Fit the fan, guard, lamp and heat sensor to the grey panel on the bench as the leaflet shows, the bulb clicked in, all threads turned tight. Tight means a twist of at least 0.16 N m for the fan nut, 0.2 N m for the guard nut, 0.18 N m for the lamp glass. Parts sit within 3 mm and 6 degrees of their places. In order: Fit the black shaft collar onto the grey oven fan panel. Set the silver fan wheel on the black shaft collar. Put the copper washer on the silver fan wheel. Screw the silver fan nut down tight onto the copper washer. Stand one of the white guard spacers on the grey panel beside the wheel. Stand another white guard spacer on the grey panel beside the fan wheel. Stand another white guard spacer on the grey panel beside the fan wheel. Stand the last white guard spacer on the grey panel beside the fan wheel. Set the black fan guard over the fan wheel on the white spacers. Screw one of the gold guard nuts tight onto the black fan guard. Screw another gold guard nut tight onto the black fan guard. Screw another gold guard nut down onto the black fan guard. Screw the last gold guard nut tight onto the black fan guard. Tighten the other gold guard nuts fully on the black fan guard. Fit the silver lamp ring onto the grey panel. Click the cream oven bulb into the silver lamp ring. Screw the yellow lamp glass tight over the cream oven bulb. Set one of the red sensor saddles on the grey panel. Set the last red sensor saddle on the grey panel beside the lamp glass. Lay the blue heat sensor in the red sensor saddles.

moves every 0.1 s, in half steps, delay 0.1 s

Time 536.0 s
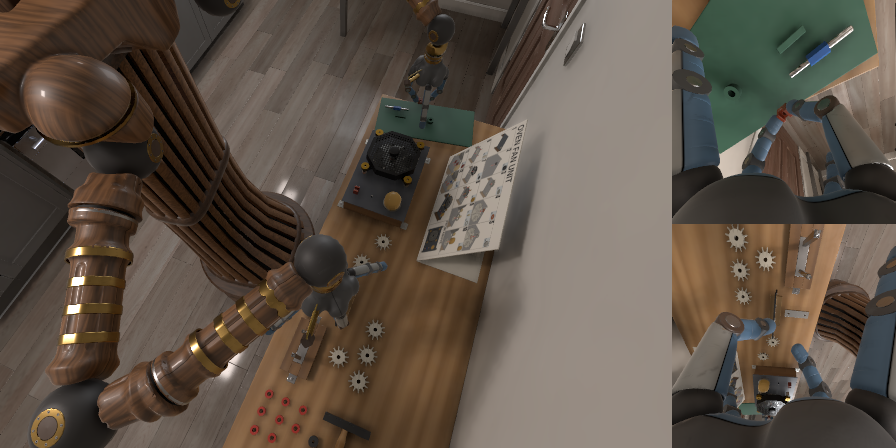C566 R498700293500600500451500587040t500470679i644500659m500530679r354500657e410641237 L583751492500600500400500509016t500518679i634500668m500483680r372500671e509630547

L480386467499474502500
L469400441499468502500
L457430414500468500500
L449458396499468502500
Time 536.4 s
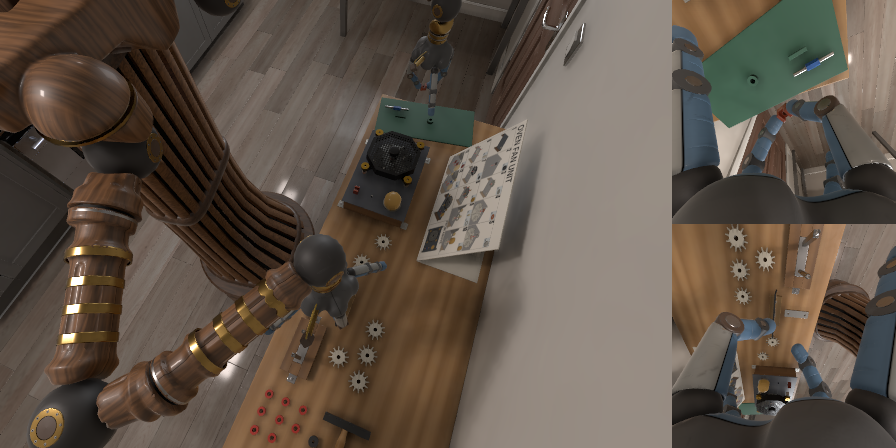C566 R498700293500600500451500587040t500470679i644500659m500530679r354500657e410641237 L578726483500600500401500488016t500518679i634500668m500483680r373500671e508612546

L446480388499466502500
L442492387499466502500
L440496386499468502500
L442496387500468500500
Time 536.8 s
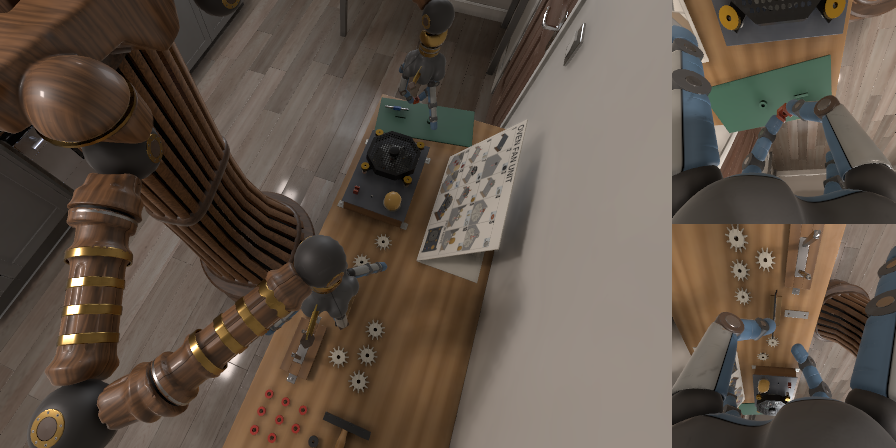C566 R498700293500600500451500587040t500470679i644500659m500530679r354500657e410641237 L567722458500600500407500463016t500518679i634500668m500483680r373500671e516608536

L442496387500468500500
L442496387497468501500
L441496388497466501500
L443496389498466499500
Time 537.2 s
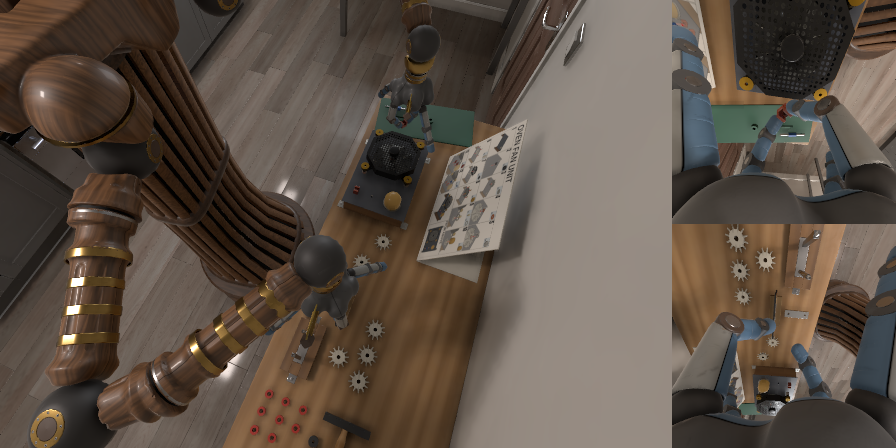C566 R498700293500600500451500587040t500470679i644500659m500530679r354500657e410641237 L556722436500600501417500444016t500518679i634500668m500483680r373500671e524607525

L443494389498468499500
L443496389497468501500
L443498389499468502500
L445504390500468500500
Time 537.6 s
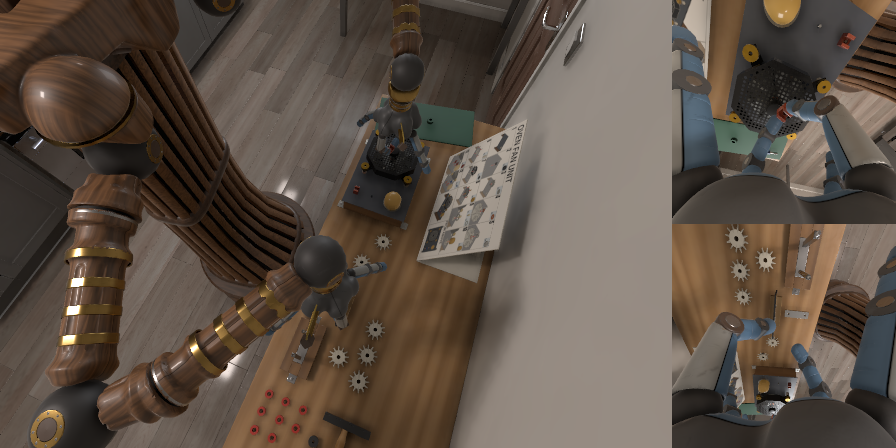C566 R498700292500600500451500587040t500470679i644500659m500530679r354500657e410641237 L544721411500600500434500425016t500518679i634500668m500483680r373500671e533607506

L450526400498468499500
L455548419498470499500
L469562450498474499500
L485564477498480499500
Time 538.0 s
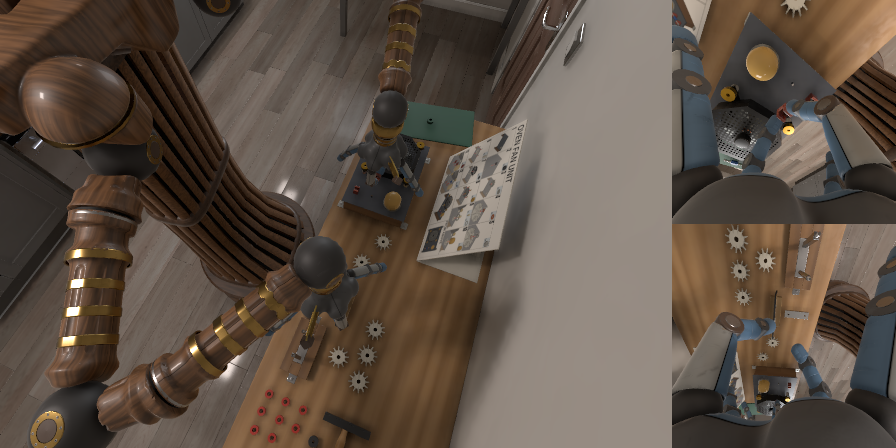C566 R498700292500600500451500587040t500470679i644500659m500530679r354500657e410641237 L532728387500600501456501410016t500518679i634500668m500483680r373500671e541615480

L496550494
L497532501498496499500
L499516504
hold
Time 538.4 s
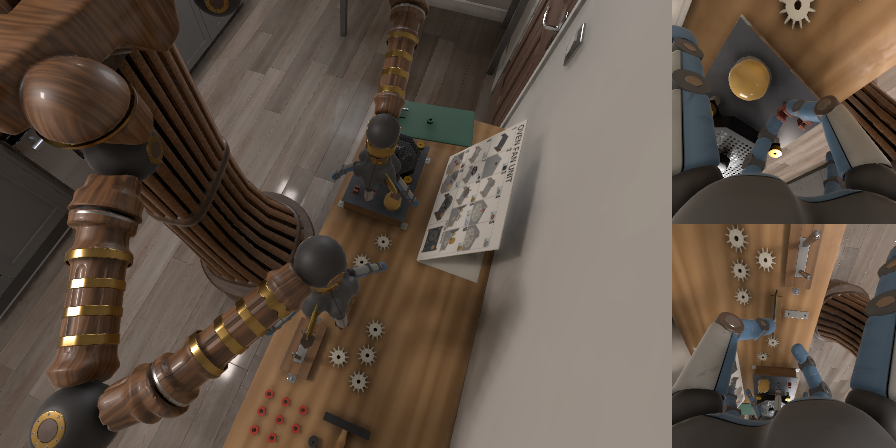C566 R498700293500600500451500587040t500470679i644500659m500530679r354500657e410641237 L532738385500600500463500407016t500518679i634500668m500483680r373500671e542621478

L499500502
hold
hold
hold
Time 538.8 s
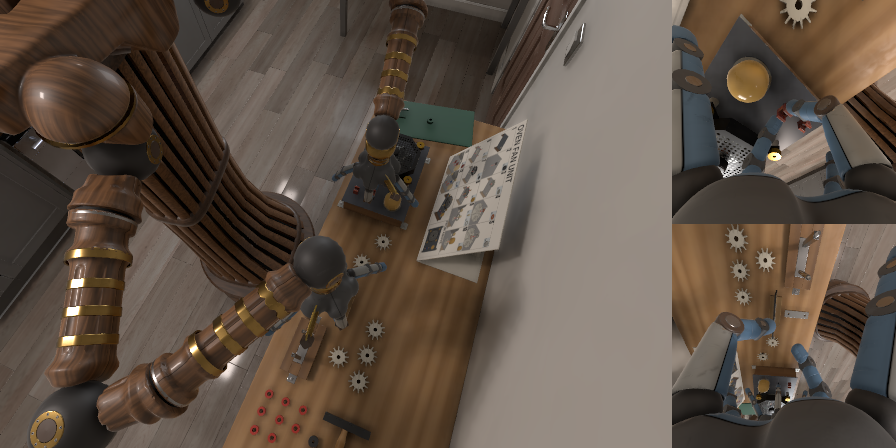C566 R498700292500600500451500587040t500470679i644500659m500530679r354500657e410641237 L532739385500600500463500407016t500518679i634500668m500483680r373500671e542621478

hold
hold
L499500504
L498500506
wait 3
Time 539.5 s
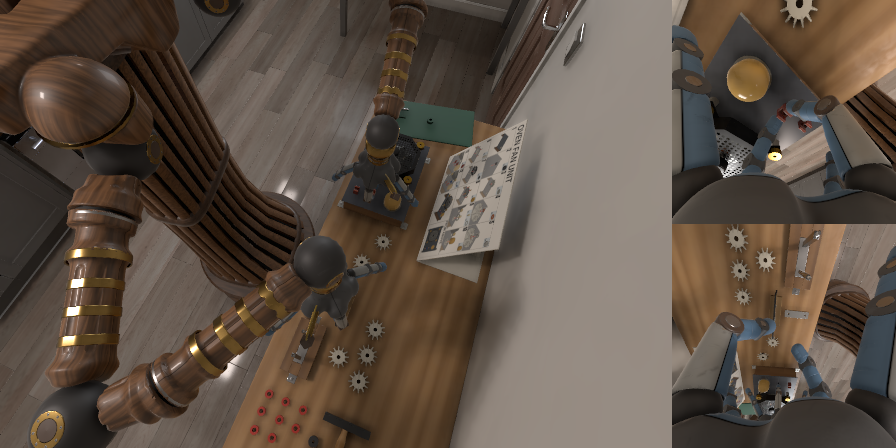C566 R498700292500600500451500587040t500470679i644500659m500530679r354500657e410641237 L532739386500600500463500407016t500518679i634500668m500483680r373500671e542621478

L499500502
L499504502
L499508502500502500500
L499510502
L499510502
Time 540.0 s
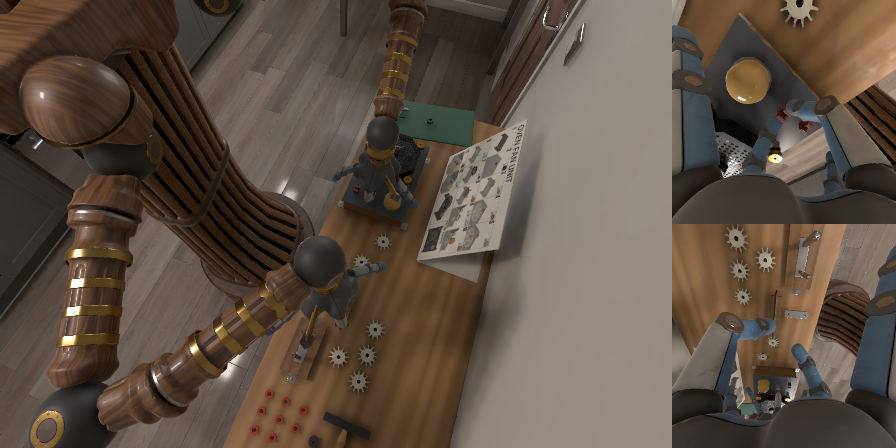C566 R498700292500600500451500587040t500470679i644500659m500530679r354500657e410641237 L532741386500600500462500407016t500518679i634500668m500483680r373500671e542623478

L499510504
L499510504
L499508504
hold
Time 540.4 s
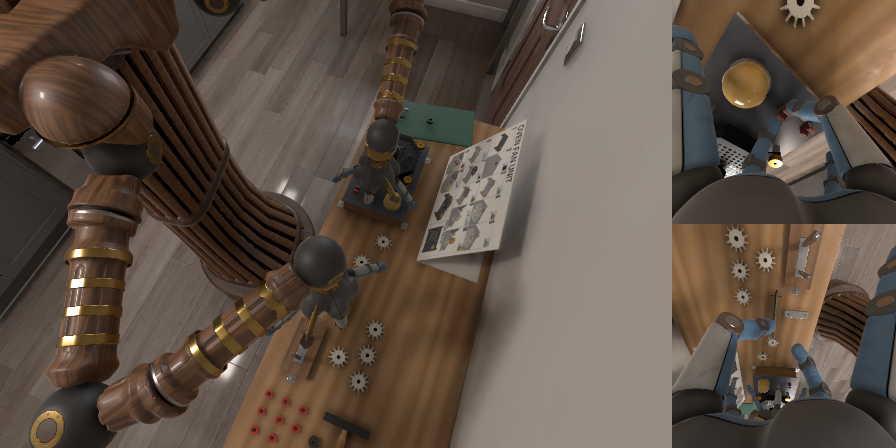C566 R498700292500600500451500587040t500470679i644500659m500530679r354500657e410641237 L532743386500600500462500407016t500518679i634500668m500483680r373500671e542624478

hold
Lt500495498
Lt500498499m500504498
Lt500500499i501500500m500499500
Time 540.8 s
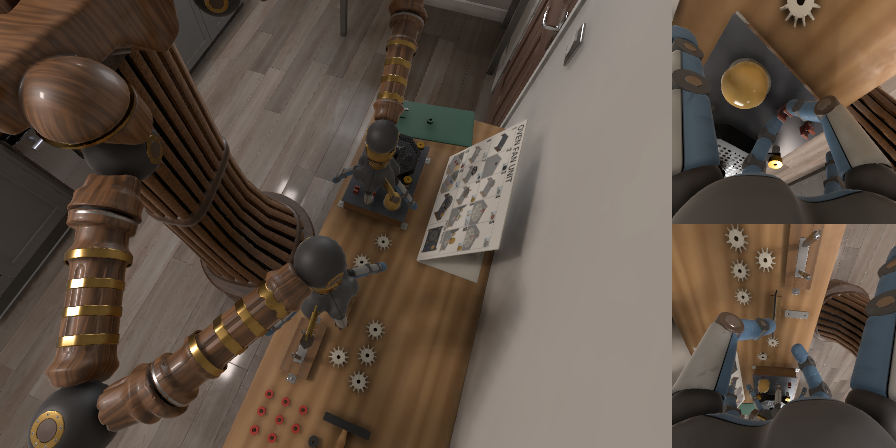C566 R498700292500600500451500587040t500470679i644500659m500530679r354500657e410641237 L532743386500600500462500407016t500519679i634500668m500483680r373500671e542624478

Lt500501500
Lt500502500m500498500
L497500501t500502500m500498500
Lt500503500i499500501m500496500
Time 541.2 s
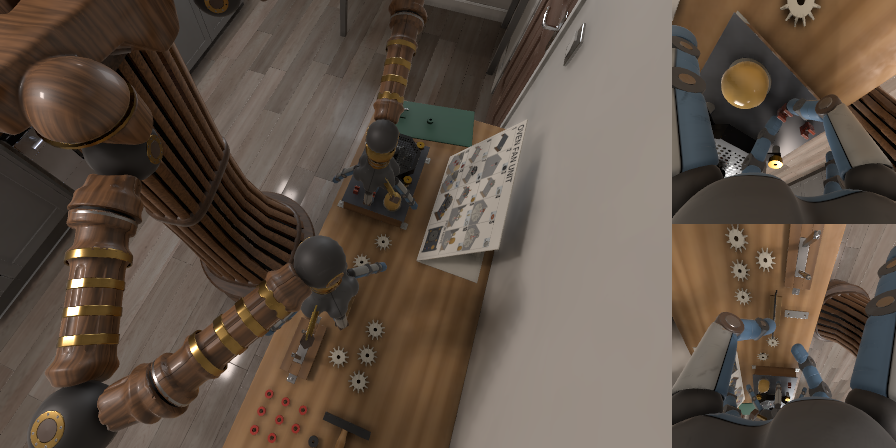C566 R498700292500600500451500587040t500470679i644500659m500530679r354500657e410641237 L532743386500600500462500407020t500521679i634500667m499481680r373500671e542624477

Li502500499m500495500r497500498
Lt500501500i506500495r489500493
Li508500494m500498499r486500490
Li509500493r486500490
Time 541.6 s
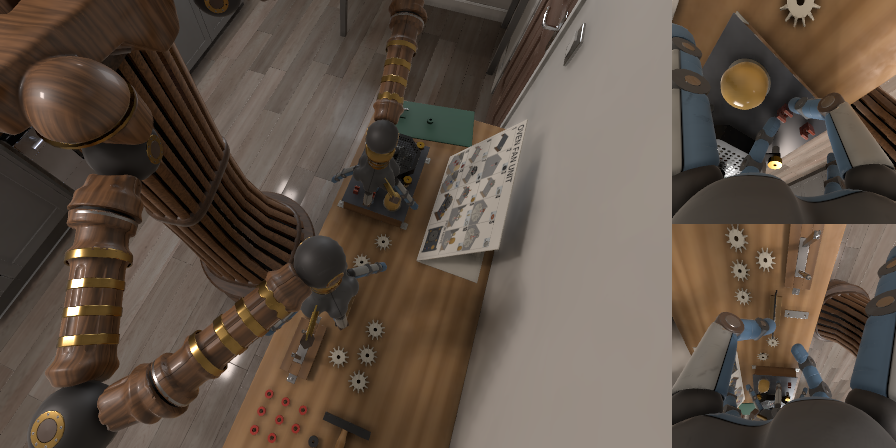C566 R498700292500600500451500587040t500470679i644500659m500530679r354500657e410641237 L532743386500600500462500407026t500523679i637500666m499477679r364500666e542624477

L499484504i509500492r491500493
L499462504i505500496m501500500r494500495
L499440502i503500497
L497424501i502500498
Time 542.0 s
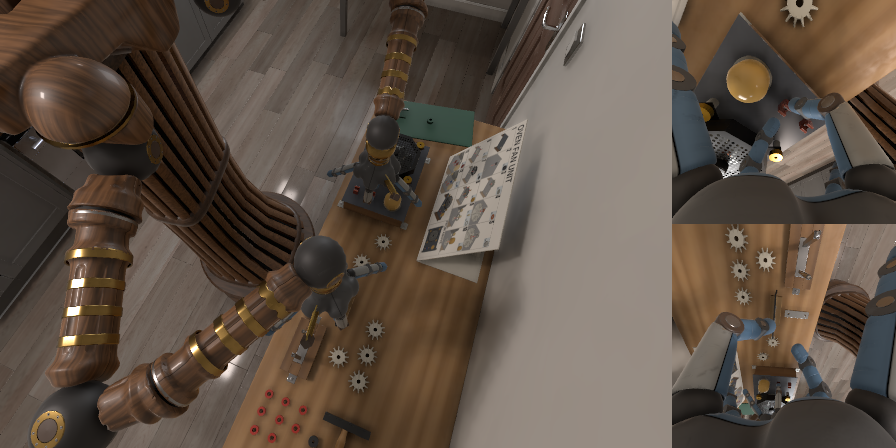C566 R498700292500600500451500587040t500470679i644500659m500530679r354500657e410641237 L532736386500600500462500407026t500523679i645500659m500477679r356500659e542619479

L497426501r498500498
L499438502
L499460502r497500497
hold
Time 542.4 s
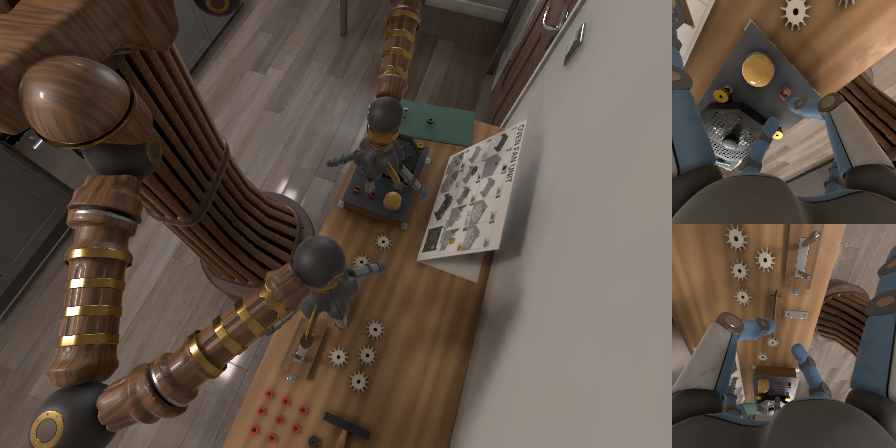C566 R498700292500600500451500587040t500470679i644500659m500530679r354500657e410641237 L532723386500600500462500407026t500523679i646500657m500477679r356500660e540611481

hold
hold
L499498504498500499500
hold
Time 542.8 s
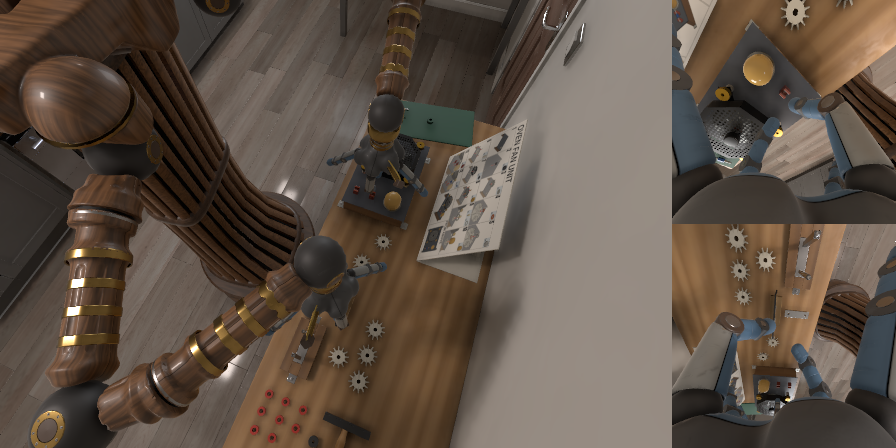C566 R498700292500600500451500587040t500470679i644500659m500530679r354500657e410641237 L532723386500600500462500407026t500523679i646500657m500477679r357500660e540611481

Lt500514505m500486505
L497500501t500544508m500456508
Lt500560506m500429504
Lt500568496m500427496
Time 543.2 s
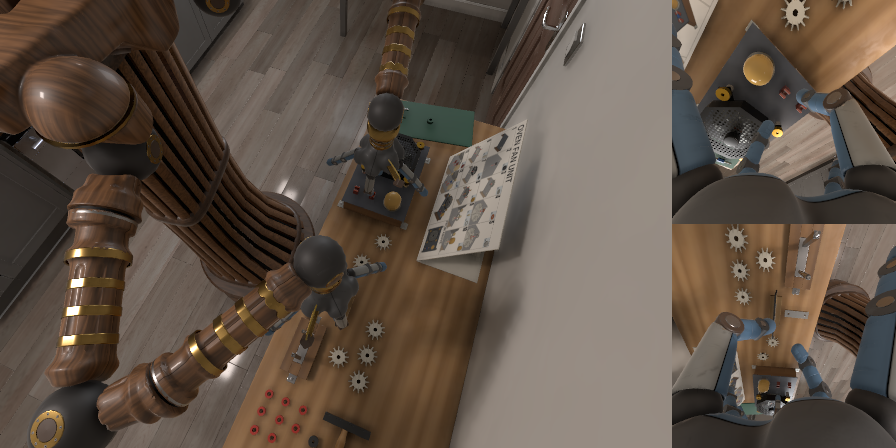C566 R498700292500600500451500587040t500470679i644500659m500530679r354500657e410641237 L532723386500600499462500407077t500550686i646500657m500453686r357500660e540611482

Lt500548492m500450492
Lt500528492
hold
hold
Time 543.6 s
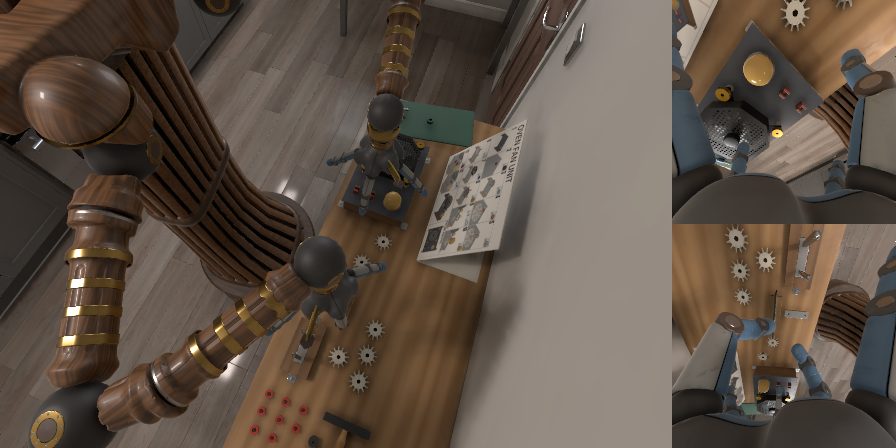C566 R498700292500600500451500587040t500470679i644500659m500530679r354500657e410641237 L532723386500600499462500407195t500609680i646500657m500392680r357500660e540611482

hold
hold
L504498518t500491500m500503499r497500497
L508498537499498502500t500486500m500508499
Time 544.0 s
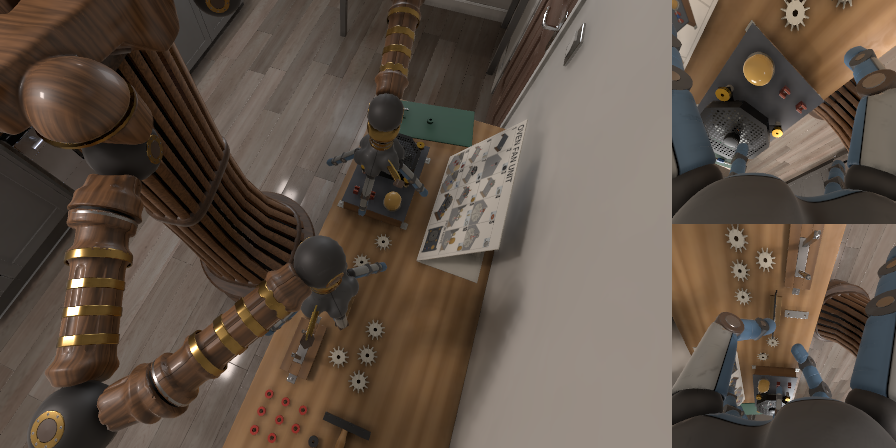C566 R498700292500600500451500587040t500470679i644500659m500530679r354500657e410641237 L532723387500600500462500407195t500609679i646500657m500392679r357500660e540611483

L513496556m500511499
L519496569498496499500t500492500m500511500r497500497
L523496581498496499500t500494500m500512500
L524496586497496501500m500512500e474488580
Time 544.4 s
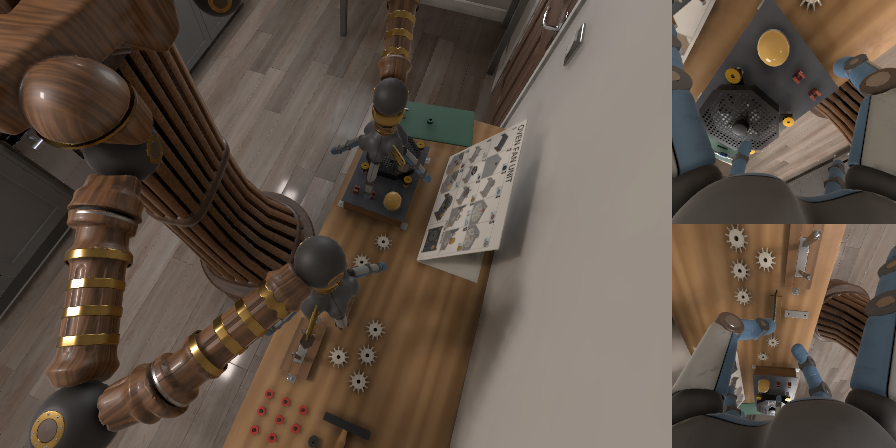C566 R498700293500600500451500587040t500470679i644500659m500530679r354500657e410641237 L536722398500600498464498407172t500595679i646500657m500404679r357500661e538609493

L525496588t500495500m500512500
L525496588499496502500t500494500m500512500
L525498588499496502500t500493500m500512500
L525498588497496501500t500492500m500512500
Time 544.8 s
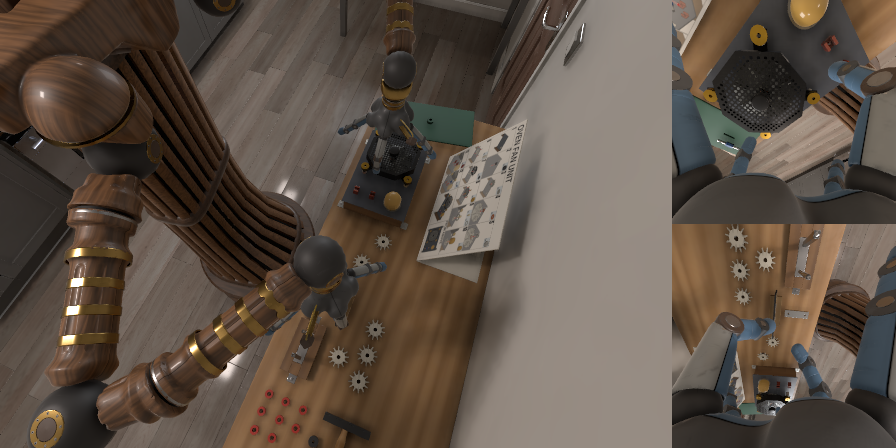C566 R498700292500600500451500587040t500470679i644500659m500530679r354500657e410641237 L542722420499600497467496406147t500587679i646500657m500420679r358500661e529606515

L524496590t500492500m500512500
L524496590500496500500t500492500m500512500
L525496588500496500500t500492500m500512500
L525496588498496499500t500492500m500512500
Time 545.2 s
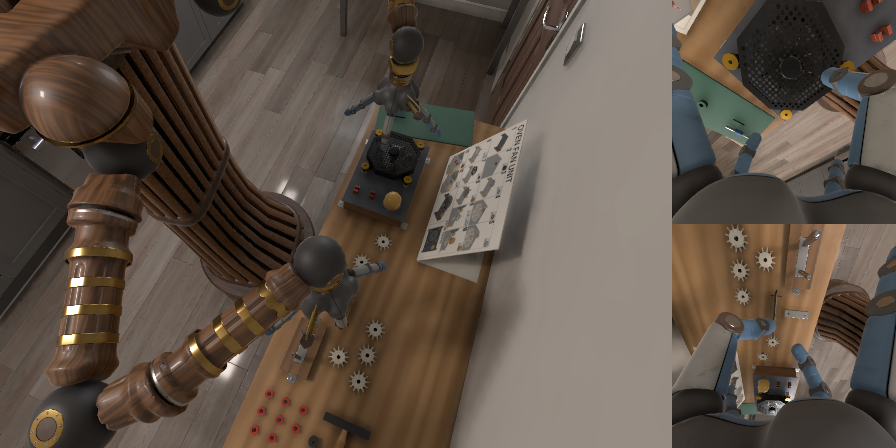C566 R498700293500600500451500587040t500470679i644500659m500530679r354500657e410641237 L547721436498600495469495405126t500578679i646500657m500432679r358500661e521605528

L525498588497496501500t500492500m500512500
L525498588499496502500t500490500m500512500
L525496588500496500500t500488500m500512500
L525496588500496500500t500488500m500512497
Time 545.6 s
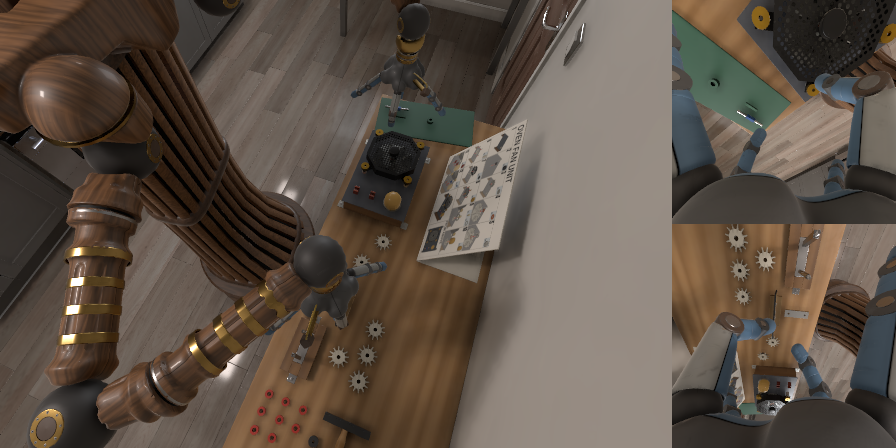C566 R498700293500600500451500587040t500470679i644500659m500530679r354500657e410641237 L553721456498600494472493404102t500567679i646500657m500446679r358500661e510605541

L523500588497496501500t500488500m500512492
L525506586498496499500t500488500m500511489
L522518583500496500500t500488500m500511487
L521534576500496500500t500488495m500512491
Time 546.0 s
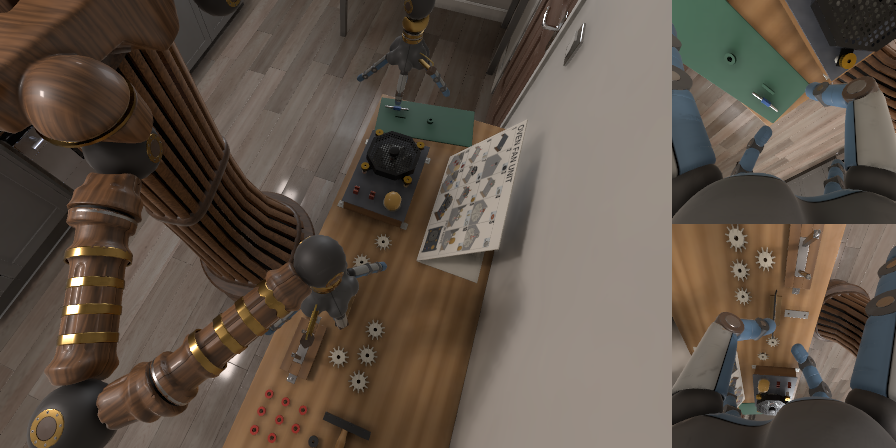C566 R498700293500600500451500587040t500470679i644500659m500530679r354500657e410641237 L559722477498600492475492404068t500550679i646500657m500463668r358500661e498606553

L517552562498496499500t500488490m500512495
L513562545498496499500t500489487m500511498
L507564528t500489488m500506499
L503558516500498500500t500489493m500505500
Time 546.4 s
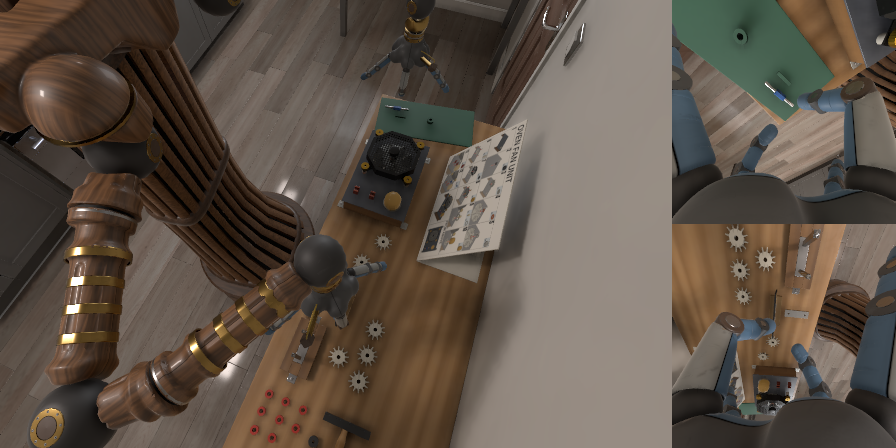C566 R498700293500600500451500587040t500470679i644500659m500530679r354500657e410641237 L562735487497599490477490403040t500535666i646500657m500475663r358500661e496616557

L500550506
L497540501500498500500t500494499
L498526499501498498500t500496500
L496516499t500496500
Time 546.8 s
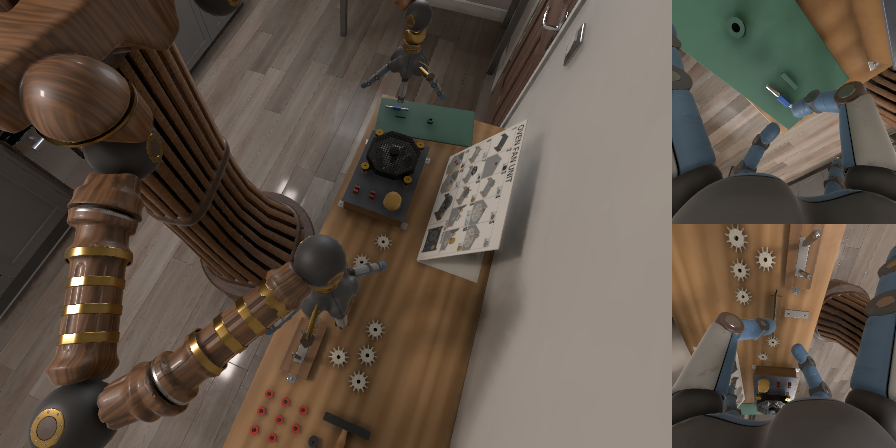C566 R498700293500600500451500587040t500470679i644500659m500530679r354500657e410641237 L562745488497599490478490403029t500526663i646500657m500478663r358500661e498622556

L496508499t500496500
Lt500498499i498500502m500503498r497500498
Lt500498500i500500501m499500500r496500496
hold
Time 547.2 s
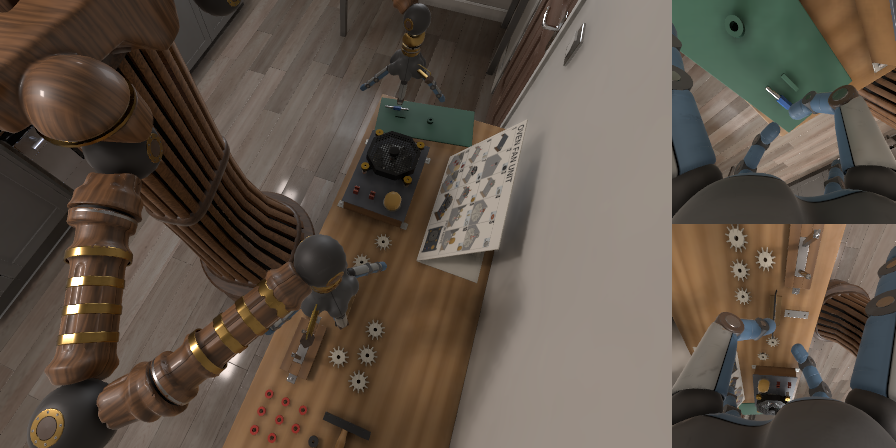C566 R498700293500600500451500587040t500470679i644500659m500530679r354500657e410641237 L562746488498599490478490403024t500523662i645500658m500479662r357500660e498623556

Lm500499501
Lr499500499
Li501500499
hold
L498500499
hold
Li502500498
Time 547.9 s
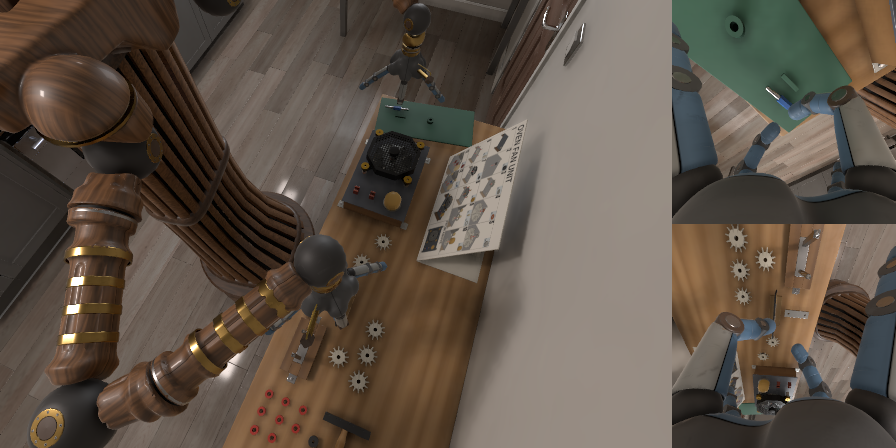C566 R498700293500600500451500587040t500470679i644500659m500530679r354500657e410641237 L562746488498599490478490403024t500522663i645500659m500478663r354500657e498623556

L498498499
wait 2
L496520499
L496542499500498500500
L497554497
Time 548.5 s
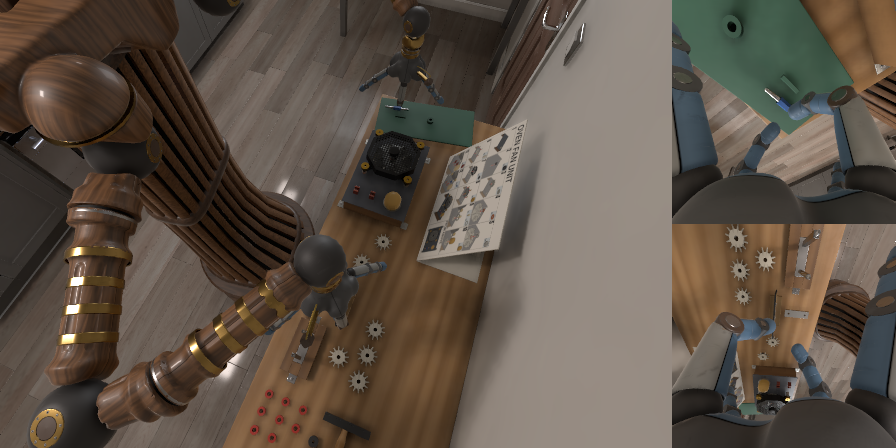C566 R498700293500600500451500587040t500470679i644500659m500530679r354500657e410641237 L562751487497599490479490403024t500522663i644500659m500478663r354500657e499626556

L498556499500498500500
L498546499
L498532499
L497514501
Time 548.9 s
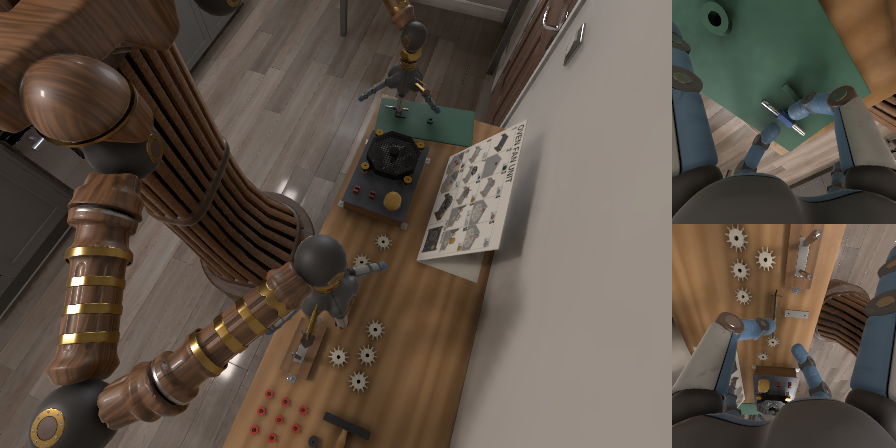C566 R498700293500600500451500587040t500470679i644500659m500530679r354500657e410641237 L562760487497599490480490403024t500522663i644500659m500478663r354500657e501632555

hold
hold
Lt500497500i502500498m500503500
Lt500495500m500505500
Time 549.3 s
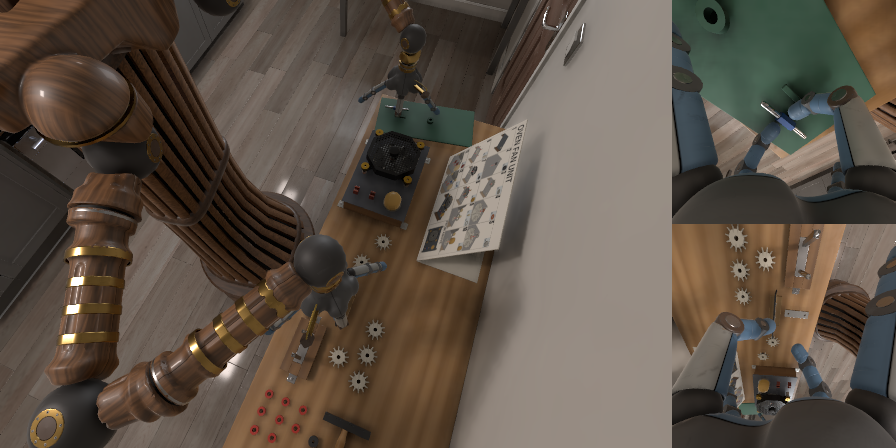C566 R498700293500600500451500587040t500470679i644500659m500530679r354500657e410641237 L562761487497599490480490403023t500521663i644500659m500479663r354500657e501633554

Lt500495500m500505500
Lt500495500m500506499
Lt500495500m500506499
Lt500495500m500505500
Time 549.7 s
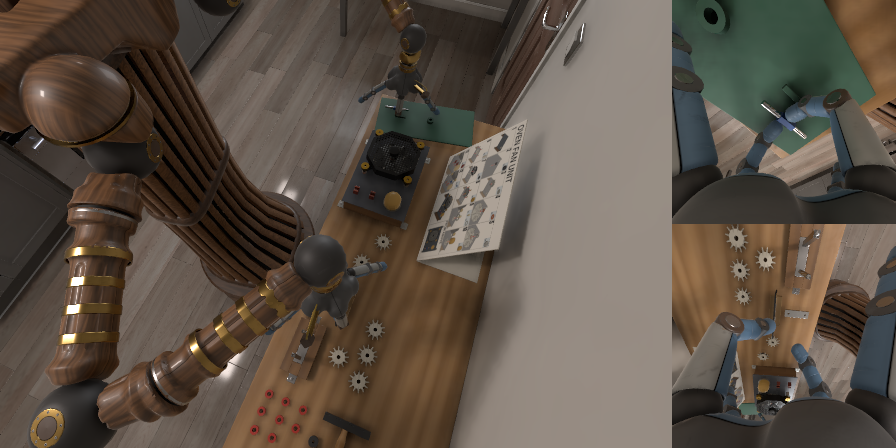C566 R498700293500600500451500587040t500470679i644500659m500530679r354500657e410641237 L562762487497599490480490403010t500515663i643500660m500485663r354500657e501633554

Lt500498500m500505500
Lt500499498i502500498m500502498r502500502
Li499500501m500503497r505500505
Li497500502m500502497r507500506
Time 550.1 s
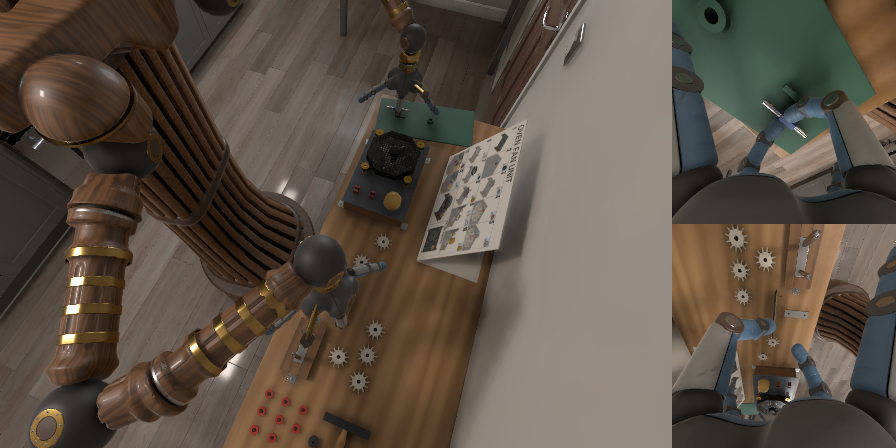C566 R498700293500600500451500587040t500470679i644500659m500530679r354500657e410641237 L562761487497599490480490403008t500514663i643500661m500487663r355500658e501633554

Li497500502r508500506
Lt500498499i497500502r504500504
Li494500504r505500504
L498494499i493500505r505500504
L498472499
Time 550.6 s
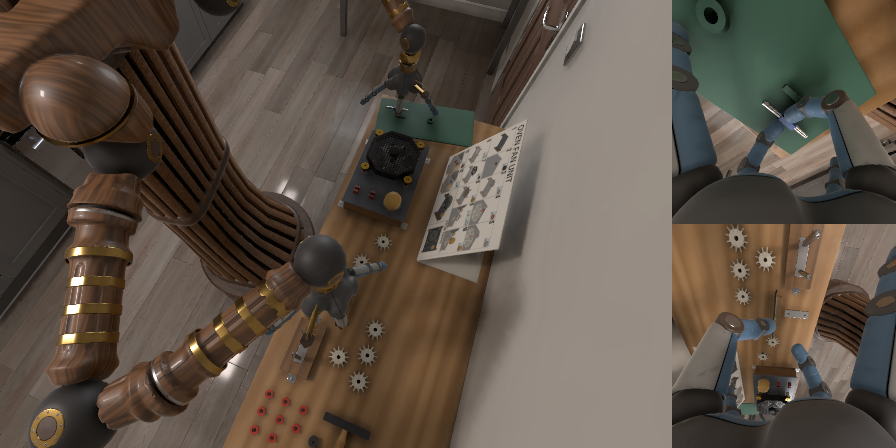C566 R498700293500600500451500587040t500470679i644500659m500530679r354500657e410641237 L562761487497599490480490403008t500514663i638500664m500487662r362500665e501633554

L496444499r502500501
L496414494503502499500
L492394482
L483394455505504498500i499500501r501500501
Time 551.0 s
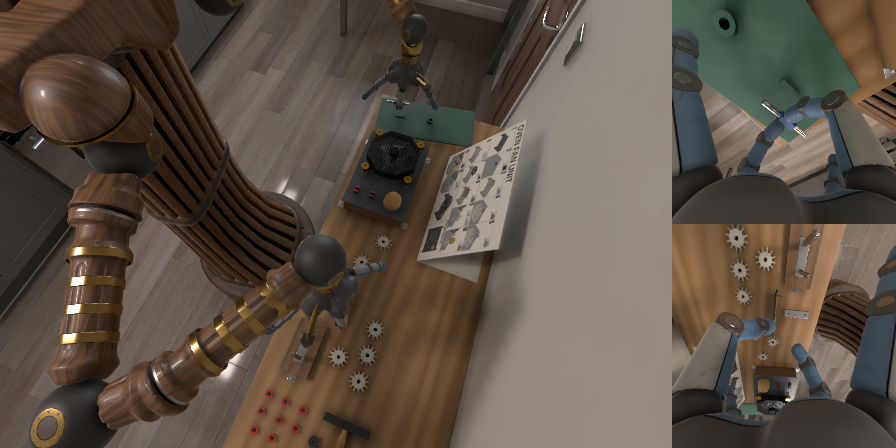C566 R498700293500600500451500587040t500470679i644500659m500530679r354500657e410641237 L562747486498600491479491403008t500514663i633500668m500487662r367500668e499621555

L473410430507504498500
L465438406507504498500
L460464391507506498500
L456482383505506498500
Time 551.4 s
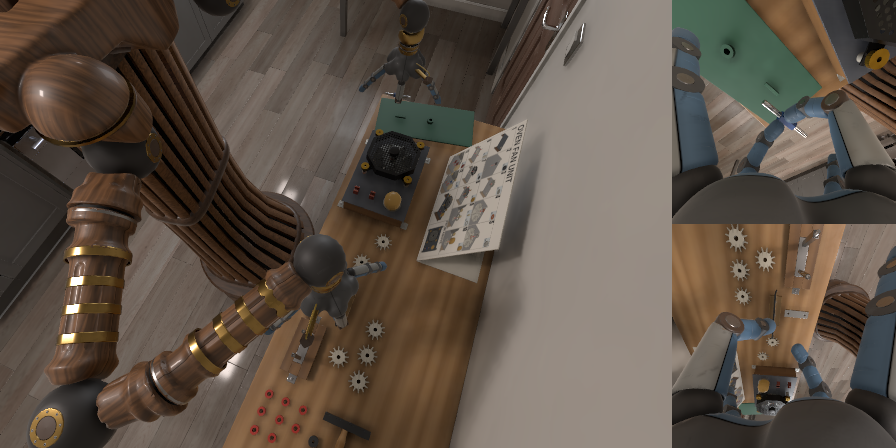C566 R498700293500600500451500587040t500470679i644500659m500530679r354500657e410641237 L556731470500600496476496403008t500514663i632500669m500487662r368500669e506609546

L456490383505506498500r499500499
L455492385506506496500
L453492384506504496500
L453492384505504498500t500498498m500501499r501500500
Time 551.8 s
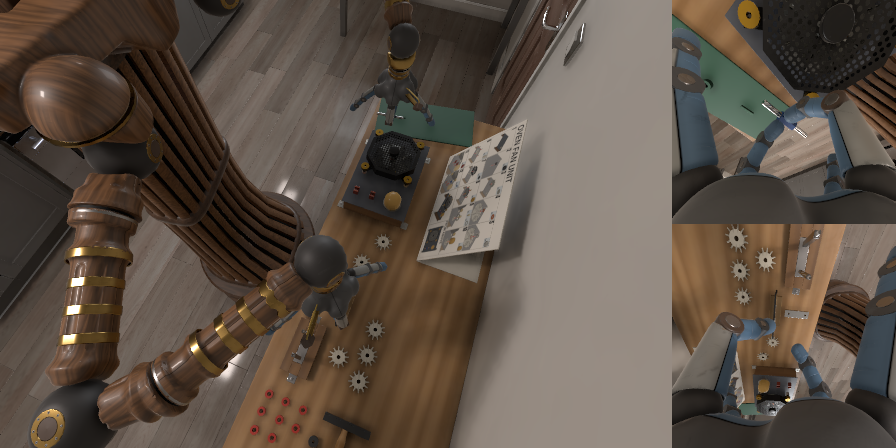C566 R498700293500600500451500587040t500470679i644500659m500530679r354500657e410641237 L548729447503600500472501404008t500514663i632500669m500487662r368500668e518608534

L454494383505506498500
L456492383505506498500
L455492385504506495500
L455492385504506495500
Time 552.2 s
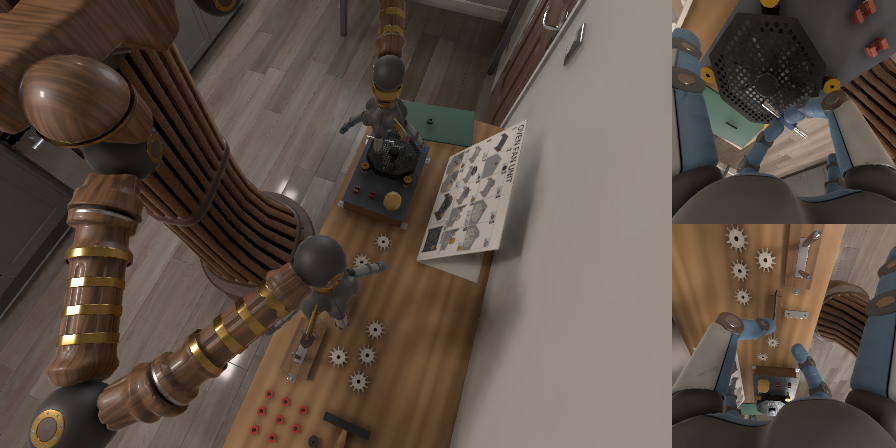C566 R498700292500600500451500587040t500470679i644500659m500530679r354500657e410641237 L538727421505600505469507405008t500514662i632500669m500486663r369500668e532609510

L457496388506504496500
L460512395506504496500
L463532409503504497500
L476550440503504497500
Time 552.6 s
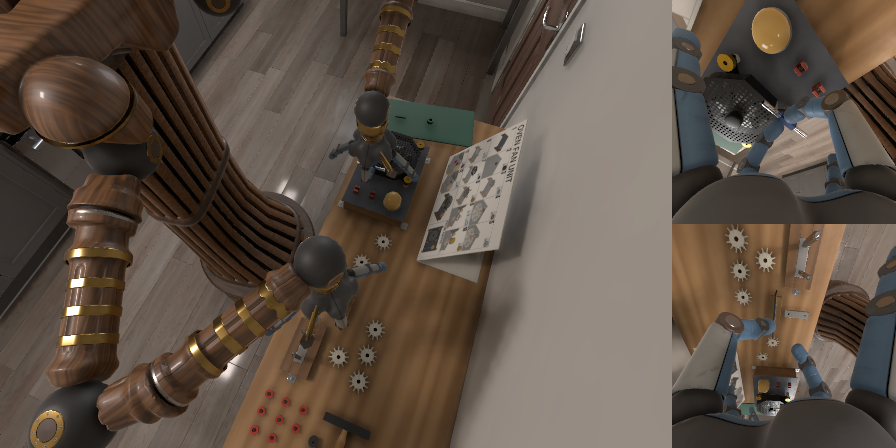C566 R498700292500600500451500587040t500470679i644500659m500530679r354500657e410641237 L529729394509599510466513407008t500514662i632500669m500486662r369500668e541614476

L485558471501504496500
L495546492
L497530501
L499514504
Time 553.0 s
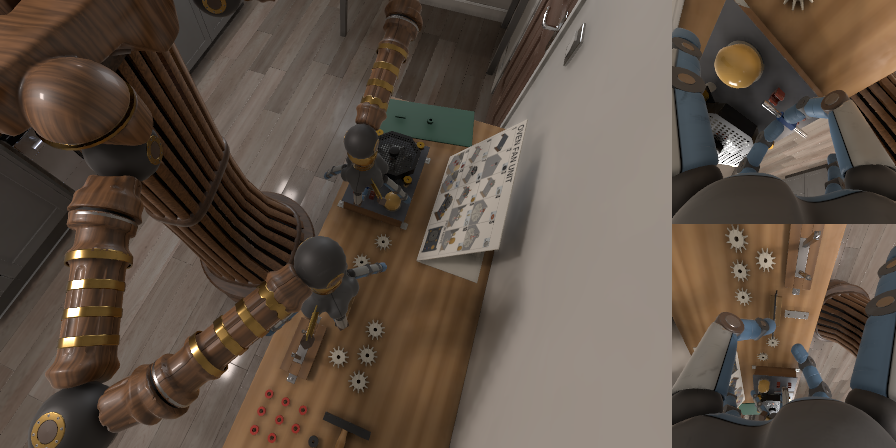C566 R498700292500600500451500587040t500470679i644500659m500530679r354500657e410641237 L526740387511599512464515408008t500514662i632500669m500486662r369500668e543621468

L497506503
hold
hold
L499498502500500500500
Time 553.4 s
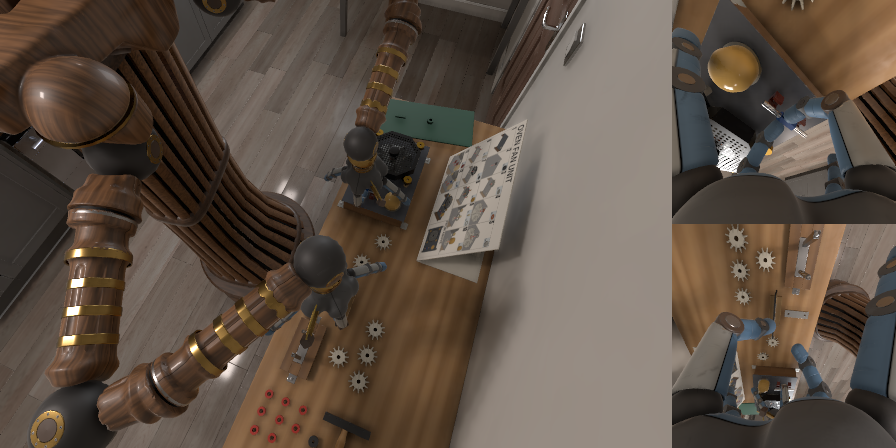C566 R498700292500600500451500587040t500470679i644500659m500530679r354500657e410641237 L526741387511599511464514408008t500514662i632500669m500486662r369500668e543622468

hold
L499500504
L500504504502500501500t500498499m500503498
L500506504
